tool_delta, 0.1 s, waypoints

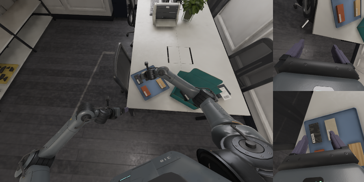R 59 733 449, -24 84 48, 91 3 41, 74. L -118 681 124, 31 89 32, 95 -31 -6, 94. Base. Camera 855, 0 93 37, 100 0 0

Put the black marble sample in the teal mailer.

R506476535501502493500 L500500500500500500500 B500500500
